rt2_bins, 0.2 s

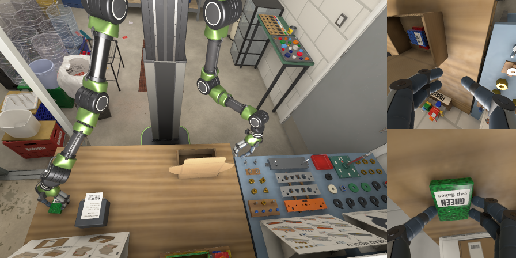R 599 -558 821, 37 -5 -93, 14 99 0, 53, tips 0 -32 145, 12 41 146, -12 35 147. L 460 383 948, 32 -50 -80, 19 87 -47, 30, tips 0 25 146, 12 -23 147, -12 -23 147. Base. Camera 870 -41 1853, -54 17 -82, 13 98 12

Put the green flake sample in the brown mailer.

0 129 128 153 128 128 128 186 128 128 128 128 128 128 128 128 128 128 128 128 128 128 128 194 128 128 128 128 128 128 128 128 128 128 128 128
